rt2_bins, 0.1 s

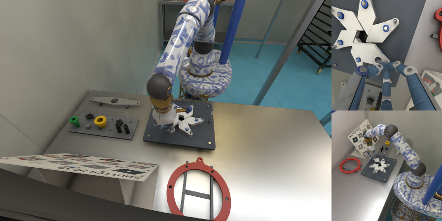R 532 -128 95, -18 6 -98, 94 -29 -19, 2, tips 0 -9 146, 8 5 146, -8 4 146. Base. Camera 920 -62 620, -67 -12 -73, -17 99 -1

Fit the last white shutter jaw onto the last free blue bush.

0 128 128 128 128 128 128 241 128 128 128 128 128 128 128 128 128 128 128 128
